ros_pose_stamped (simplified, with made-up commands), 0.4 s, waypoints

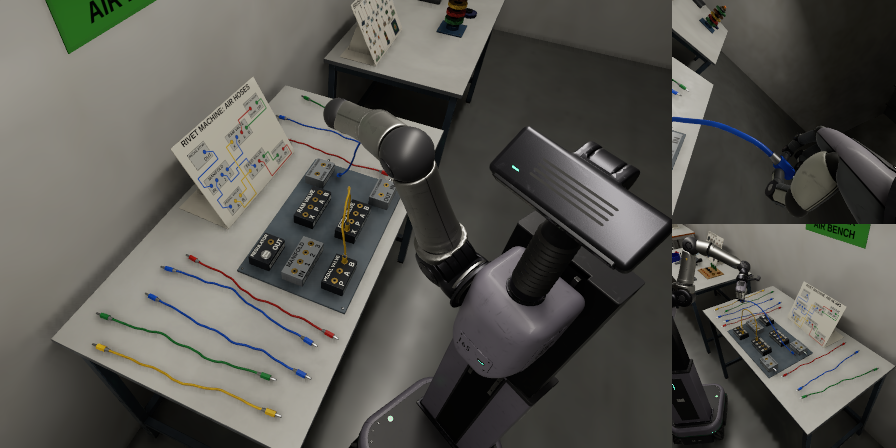R -51 -494 371, -29 13 -95, -95 11 30, 2, tips 15 28 90, 17 47 91, 6 37 52, -8 36 47. Base. Camera 606 153 1118, -40 -51 -76, -81 58 4
pose: {position: {x: -0.0507, y: -0.4936, z: 0.3713}, orientation: {x: 0.651, y: -0.742, z: -0.146, w: 0.065}}
gripper: {position: 0.0020}
thumb: {thumb_x: 0.0149, thumb_y: 0.0278, thumb_z: 0.0896}
index: {index_x: 0.0172, index_y: 0.0473, index_z: 0.0910}
middle: {middle_x: 0.0057, middle_y: 0.0375, middle_z: 0.0525}
ring: {ring_x: -0.0085, ring_y: 0.0359, ring_z: 0.0469}
base: {forward: 0.0000, left: 0.0000, turn_left: 0.000}

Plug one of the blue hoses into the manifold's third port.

pose: {position: {x: -0.0576, y: -0.4919, z: 0.3740}, orientation: {x: 0.663, y: -0.730, z: -0.155, w: 0.060}}
gripper: {position: 0.0000}
thumb: {thumb_x: 0.0170, thumb_y: 0.0397, thumb_z: 0.0839}
index: {index_x: 0.0175, index_y: 0.0363, index_z: 0.0841}
base: {forward: -0.0001, left: 0.0000, turn_left: 0.000}
